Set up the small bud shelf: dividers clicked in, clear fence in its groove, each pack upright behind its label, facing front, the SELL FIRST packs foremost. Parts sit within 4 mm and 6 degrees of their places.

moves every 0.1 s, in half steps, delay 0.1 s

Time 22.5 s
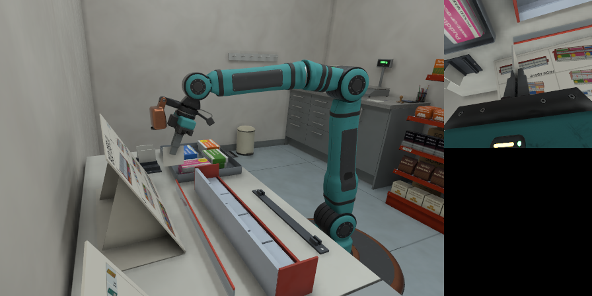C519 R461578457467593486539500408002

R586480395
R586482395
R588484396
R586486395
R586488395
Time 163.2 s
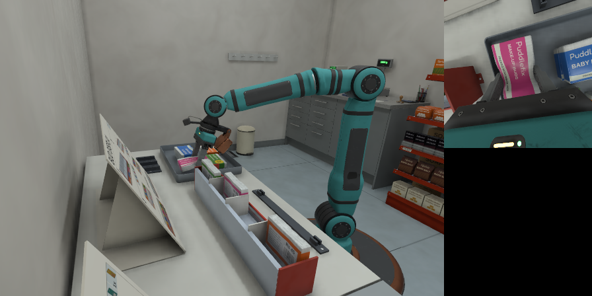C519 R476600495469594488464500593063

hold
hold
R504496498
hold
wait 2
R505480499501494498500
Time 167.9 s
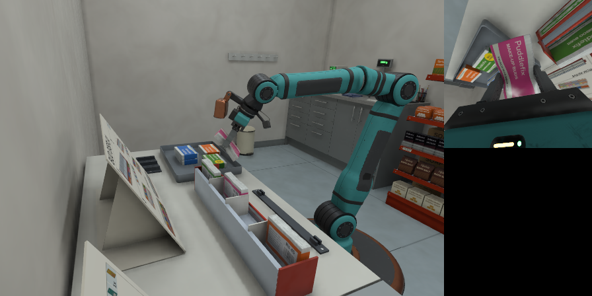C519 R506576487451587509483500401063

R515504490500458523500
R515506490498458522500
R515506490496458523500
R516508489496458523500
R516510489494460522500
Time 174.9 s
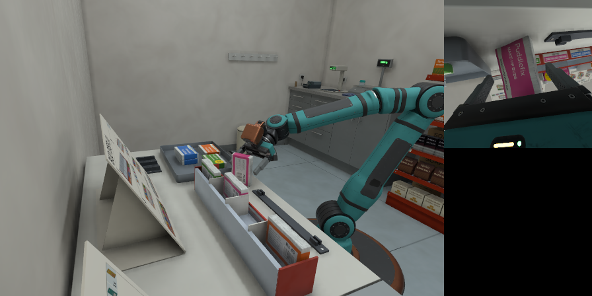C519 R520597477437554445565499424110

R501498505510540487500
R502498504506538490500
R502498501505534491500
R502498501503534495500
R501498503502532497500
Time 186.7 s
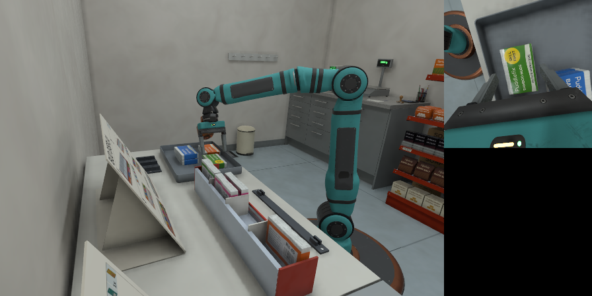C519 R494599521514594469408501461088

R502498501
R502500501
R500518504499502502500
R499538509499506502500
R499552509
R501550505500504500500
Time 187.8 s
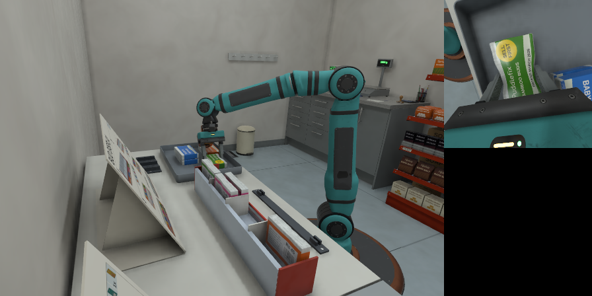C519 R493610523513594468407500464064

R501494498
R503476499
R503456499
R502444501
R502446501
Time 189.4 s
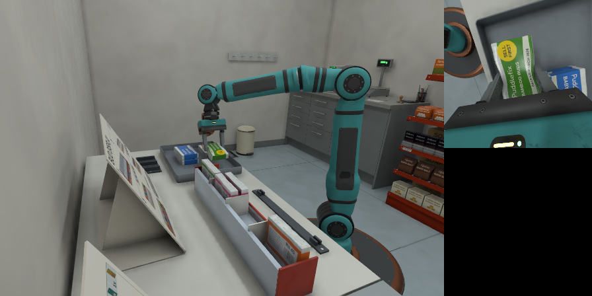C519 R494595521511596475408500461064

R532462454535480519500
R531468453536480522500
R531470453536480522500
R531474453535480523500
R531478453534480525500
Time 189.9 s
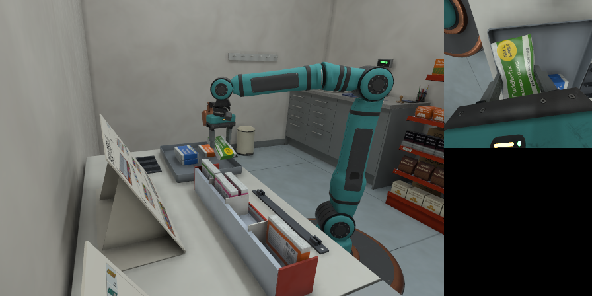C519 R501588511499600503415500448064

R529480452533480527500
R529482452533480527500
R527486451531480526500
R528488449530480527500
R528492449529480529500
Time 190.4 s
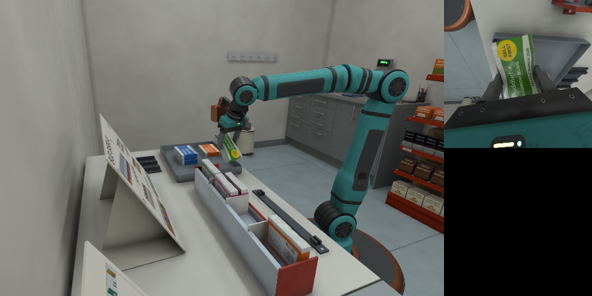C519 R507584500477593527424500435064

R528494449528480531500
R528496449528480531500
R526498448527480533500
R525502447525480532500
R526504445524480533500
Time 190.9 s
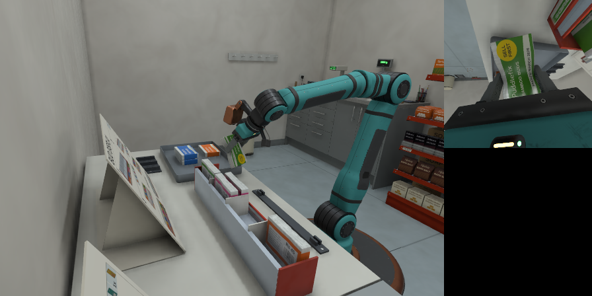C519 R512583488452577542435501424064

R526510445523478535500
R529514445523478535500
R527518447521480536500
R526522448520482533500
R521534457514484527500
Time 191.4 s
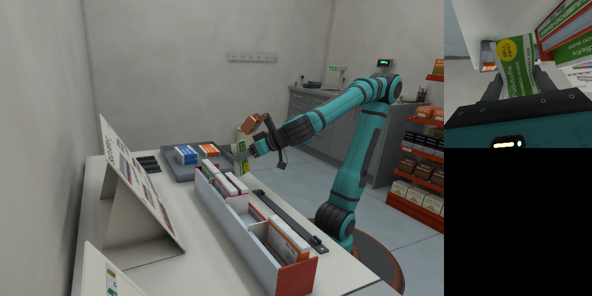C519 R518585475427552545448500415064

R516544470509488520500
R509550485504494512500
R503546495
R502530501
R502514501
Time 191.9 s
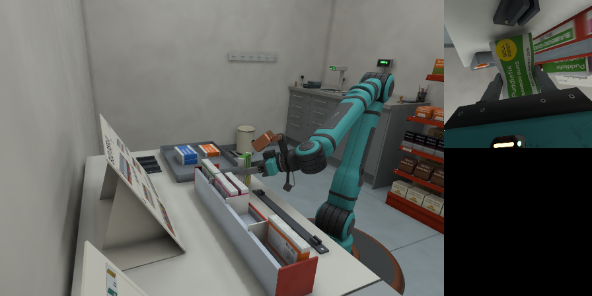C519 R521595469417537542455500411064

hold
R502498501
hold
R502498501500498500506
R502498501
R502498501500500500500
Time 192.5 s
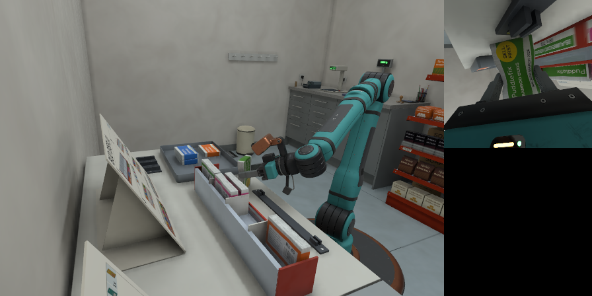C519 R521597469417537542455500411070

hold
R502498501500500500507
hold
R501496503500500500533
hold
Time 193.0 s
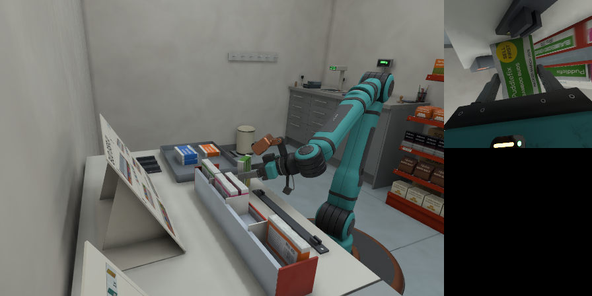C519 R521597469417537542455500411077

R502496501
hold
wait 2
R502498501498498499500
R502498501498494496500
R502498501496486491500
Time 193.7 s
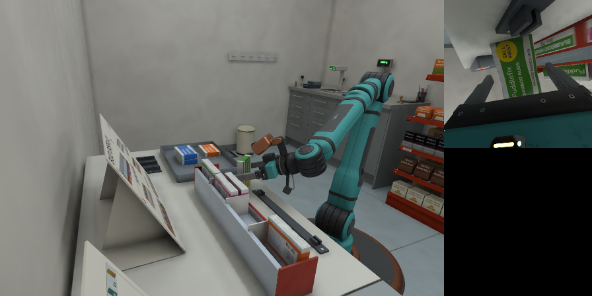C519 R521596469417537542455500411110

R502498501495476485500
R503500499492468481500
R504500500492462479500
R505500499493460477500
R505500499496458476500
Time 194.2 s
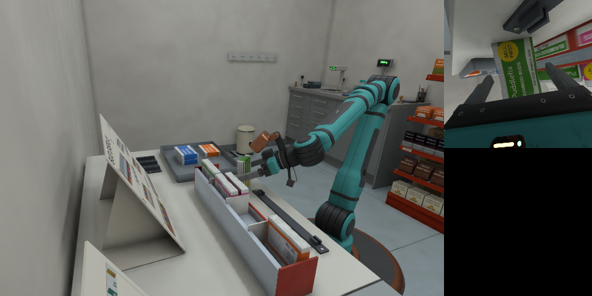C519 R521597469416548525472500404110

R505498499497458477500
R504500498498458480500
R503498499498460485500
R503498499500462488500
R503496502501466491500
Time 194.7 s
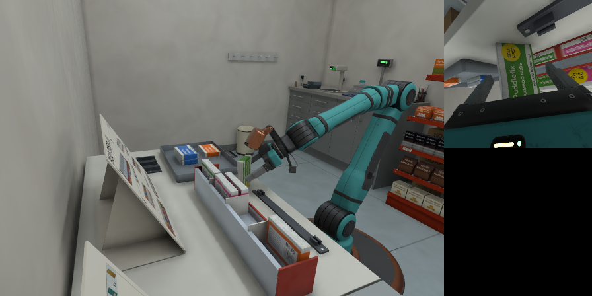C519 R522597468422562497504500400110

R503496502501468494500
R502498501500468496500
R502500501499468497500
R502500501500468500500
R502498501499468502500
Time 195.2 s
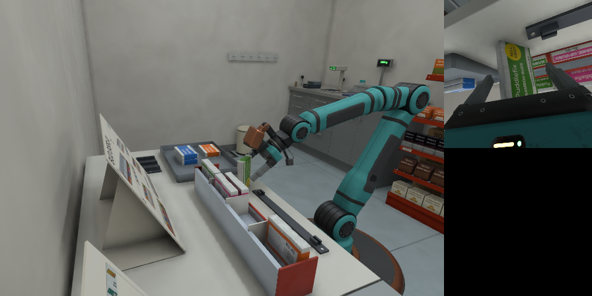C519 R522597468428566478529500404110

R502498501498468503500
R501498503496468507500
R501500503495468509500
R501498503493466512500
R501498503490462513460
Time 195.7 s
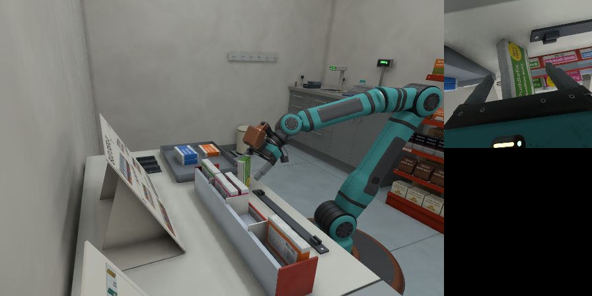C519 R523597469434563460551500414110

R499498502485460517460
R499498502482460517464
R499496502481462519500
R499496502480462518500
R499496502477462519500
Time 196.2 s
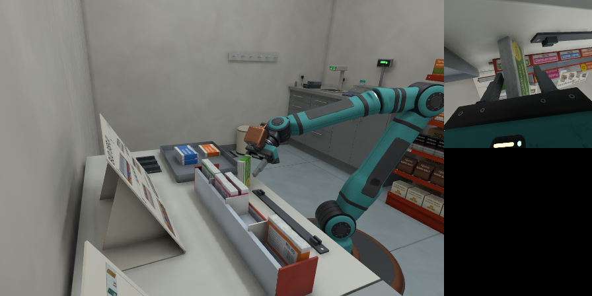C519 R523597469442550436574500433064

R498498503476464516500
R500498504479472511500
R501498503484480507500
R502498501491488504500
hold
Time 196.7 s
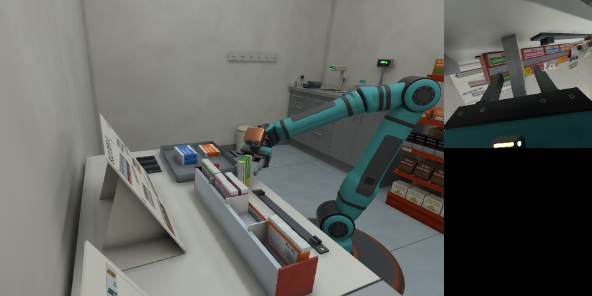C519 R522596469455533417588500452064

hold
hold
R502498501500500500480
hold
hold
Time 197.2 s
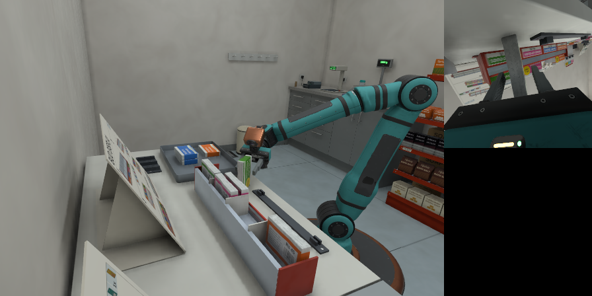C519 R522597469457531415589500455046

hold
R503498499500500500473
hold
hold
hold
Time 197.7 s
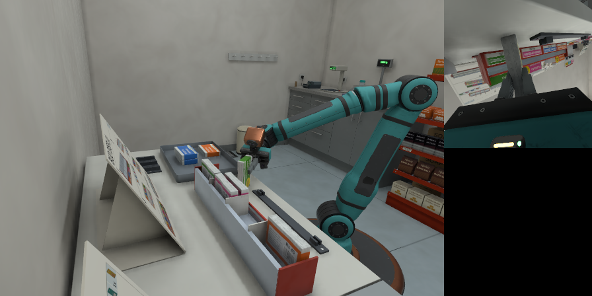C519 R522597469457531415589500455018

R502496501504500498500
R500490500509500496500
R499482497520500491500
R497478493529500487500
R496476491534500483500
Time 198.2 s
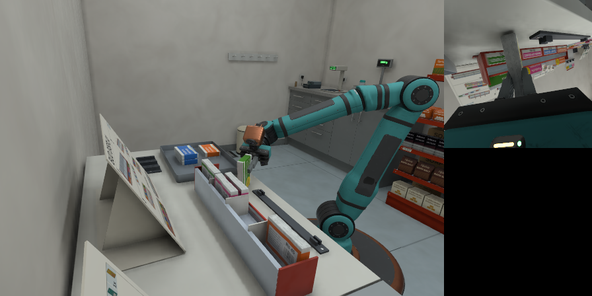C519 R522595469458539418589500455017

R496480491537500480500
R496482491539500482500
R496486491540500480500
R495486490539498482500
R495484490539496482500
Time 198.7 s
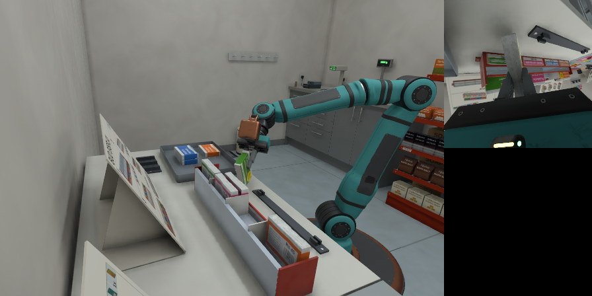C519 R521592466467567433589500455017

R491474488540492484500
R489458487539486486500
R485444486536480487500
R482436487532474489500
R480436486531472491500
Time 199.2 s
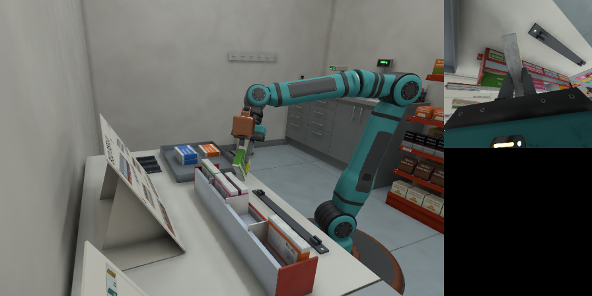C519 R518584463481587454593501464017

R480440486532470494500
R480446486534470495500
R480452486533470496500
R479458485533470496500
R478464487533472499500
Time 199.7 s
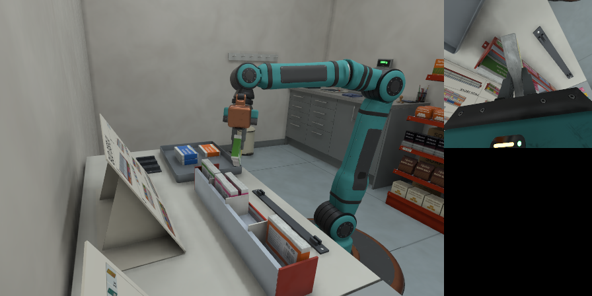C519 R513572460494597475599503487017

R478468487534472502500
R478474487534472502500
R478478487533470503500
R475484487533470503500
R475490487533472508500
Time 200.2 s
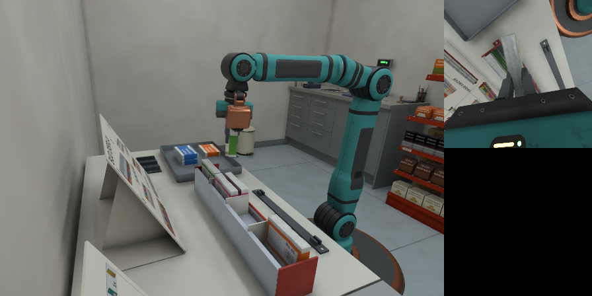C519 R508566457496600500599504511017

R473498486533472508500
R473504486532472512500
R473512486531472511500
R478522487526476511500
R485528491518484509500
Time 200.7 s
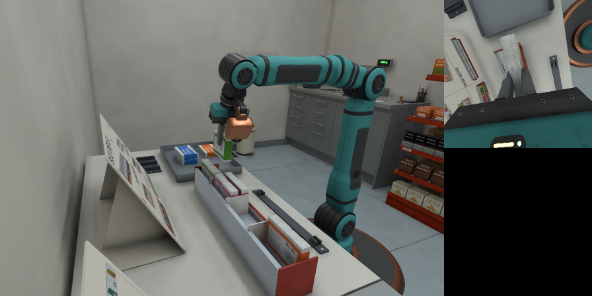C519 R501567454486596523594506533017

R491526495510490506500
hold
hold
hold
R503504502497500505500
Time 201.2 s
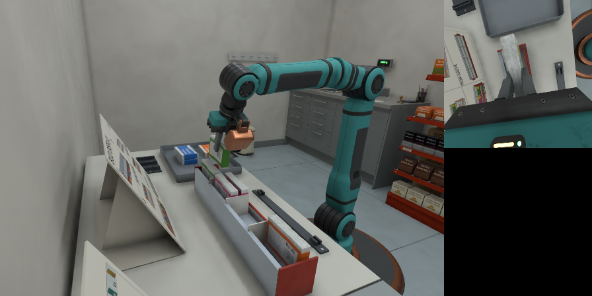C519 R499571452481594528592506539017

R505514503497500510500
R507524504493500515500
R510528503491502518500
R508524502492502516500
R506518501494500513500
